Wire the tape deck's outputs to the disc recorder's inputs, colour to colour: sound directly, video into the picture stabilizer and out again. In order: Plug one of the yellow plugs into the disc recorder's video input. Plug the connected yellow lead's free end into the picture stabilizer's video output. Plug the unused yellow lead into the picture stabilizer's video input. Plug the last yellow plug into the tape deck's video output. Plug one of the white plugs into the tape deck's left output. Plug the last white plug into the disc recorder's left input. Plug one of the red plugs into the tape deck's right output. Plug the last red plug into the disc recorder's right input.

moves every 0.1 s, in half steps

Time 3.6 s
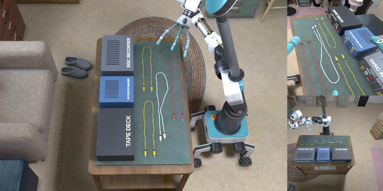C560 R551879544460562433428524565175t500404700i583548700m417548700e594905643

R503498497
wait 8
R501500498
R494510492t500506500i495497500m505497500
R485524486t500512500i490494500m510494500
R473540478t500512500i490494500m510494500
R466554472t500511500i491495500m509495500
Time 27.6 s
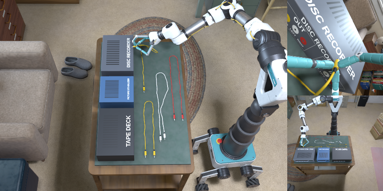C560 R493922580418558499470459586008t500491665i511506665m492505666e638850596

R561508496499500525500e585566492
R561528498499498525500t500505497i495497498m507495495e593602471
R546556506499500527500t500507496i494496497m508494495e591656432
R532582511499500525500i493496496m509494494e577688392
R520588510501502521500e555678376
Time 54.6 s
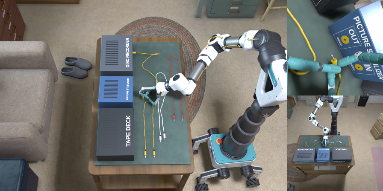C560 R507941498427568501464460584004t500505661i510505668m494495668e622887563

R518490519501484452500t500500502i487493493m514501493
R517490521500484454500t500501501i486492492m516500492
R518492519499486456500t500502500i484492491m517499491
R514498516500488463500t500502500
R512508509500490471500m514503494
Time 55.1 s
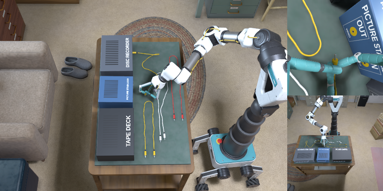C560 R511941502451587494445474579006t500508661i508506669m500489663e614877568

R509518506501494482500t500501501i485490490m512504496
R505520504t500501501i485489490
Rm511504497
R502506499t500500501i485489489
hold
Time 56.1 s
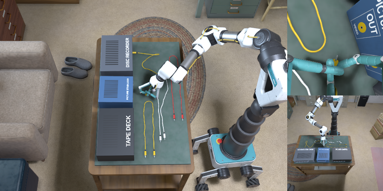C560 R513945503458591493441478578010t500512660i504507670m506486661e612876567

hold
hold
hold
hold
hold
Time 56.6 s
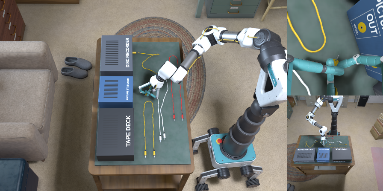C560 R513945503458591493441478578010t500512660i504507669m506486661e612876567

hold
hold
hold
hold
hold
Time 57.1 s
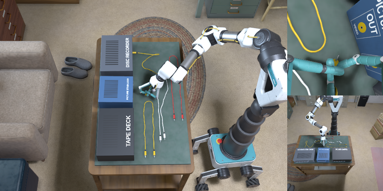C560 R513945503458591493441478578010t500512660i504506669m506486661e612876567

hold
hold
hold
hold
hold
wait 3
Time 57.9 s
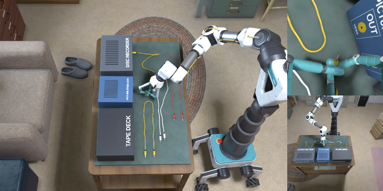C560 R513945503458591493441478578010t500512660i504506669m506486661e612876567

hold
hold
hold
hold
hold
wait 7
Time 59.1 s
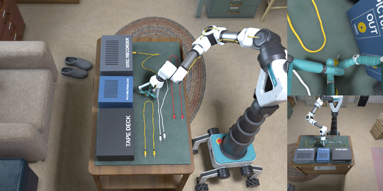C560 R513945503458591493441478578011t500512660i503506669m507486660e612876567

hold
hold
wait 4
Rt500498502i489489490m504505500
Rt500491509i496493502m496510511
Rt500470527i510501514m476522528
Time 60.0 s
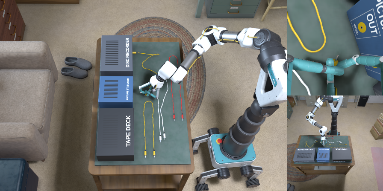C560 R513945503458591493441478578009t500511661i503506671m506486662e612876567

Rt500455533i525511522m462531533
Rt500452529i530519521m469524520
Rt500470513i521513512m472523514
Rt500481505m479516506
Rt500484504i502501500m481515505
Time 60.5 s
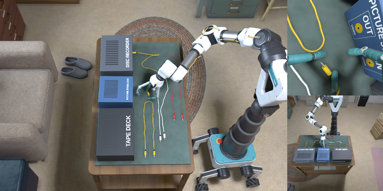C560 R512943503458590493441478578057t500469695i535520697m472515695e612876568

Rt500483504m480515505
Rt500483503m480514504
Rt500482502m480512503
R506518500501496498500t500482502m480511502
R506518500501494498500t500482502m480511502
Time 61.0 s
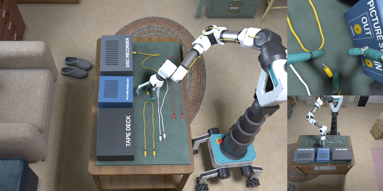C560 R512942503458590493441478578066t500463697i536521697m467521697e612875567

R508518502501488498500t500482502m480510502
R512518503501484498500t500482501
R513518506501478498500t500483501
R515520506502474499500m482508501
R516518509503468497500m483508501
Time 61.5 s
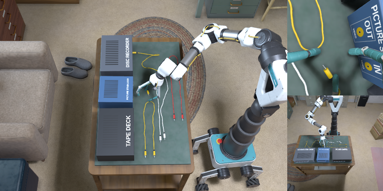C560 R513942502459590488433479571074t500455697i536521697m462523698e612873570

R518518509503464497500m485507501
R520518512503460497500t500490501
R520518512503458497500m488506501
R519518514503456497500t500493501m489505501
R517516513503456497500t500494501
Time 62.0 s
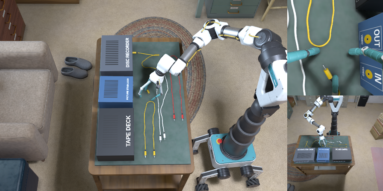C560 R515942502464591479417479551077t500453698i536521697m460523697e613869574

R517516513503458497500t500495500m490504501
R515514512505462497500t500496500m491504501
R513508514505464497500t500497500m492503501
R509500513502468499500t500498500m492503501
R505486512502470499500t500499500m493502501
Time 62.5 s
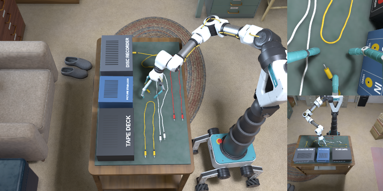C560 R517942503473592472406481528076t500453697i536521697m461523697e612864577

R501470511502472499500t500505493i498499493m501498494
R496456507502472501500t500514478i493496478m510493478
R495448503502472501500t500517472i490494472m517491471e481466507
R496450501502474499500t500513480i491495480m513494479
R498454501502476499500t500511492i492495492m510495491
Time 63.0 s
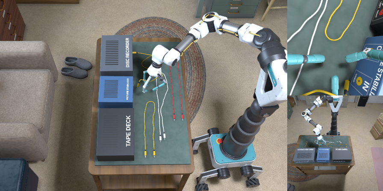C560 R517935505479592468402481509044t500472669i524514669m475514669e609859578

R498464501501482498500t500509499m508495498
R499474502500488500500t500505500i496498500m505497500
Rt500504500i496498500m504498500
Rt500503499i497498499m503499499
Rt500507496i493496496m508496496
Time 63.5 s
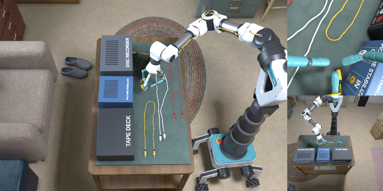C560 R517930506482593467402481501024t500482667i516509667m484509667e608856578

Rt500501500i499499500m501499500
hold
hold
hold
hold
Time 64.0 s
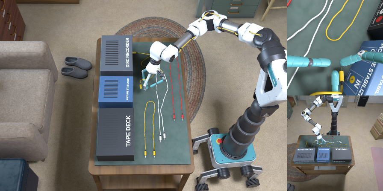C560 R517930506482593467402481501021t500483667i515508667m485508667e608856578

hold
R509506496505496497500t500497500i502501500m498502500
R516514494507494496500t500492500i507504500m493504500
R523522492512490495500t500487501i511507501m489507501
R527526491514490495500t500484516i514508516m487507514
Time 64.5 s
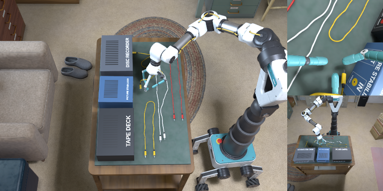C560 R519932505485594469402483497037t500474668i522512667m479512668e607857577

R530528489514490494500t500481531i514509531m485509531
R532530488514490494500t500488525i509505525m490505525
R530530489516490494500t500492511i511506513m490506513
R530528489516490494500t500488503i512507504m488507504
R529528491514490494500
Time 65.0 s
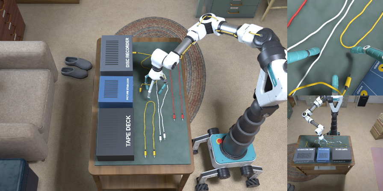C560 R525939504491597479401488489087t500451698i544525699m457525699e605859574

R525522490512490495500
R518512495509494496500
R511498497t500499500
R505486497
R502482499
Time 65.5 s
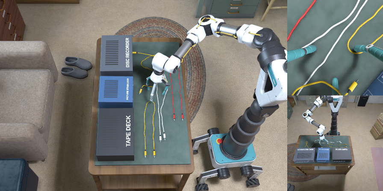C560 R528941504494599484402491484099t500444699i549528700m451528700e604860573

R501480498
R502482499
R502486499
hold
hold
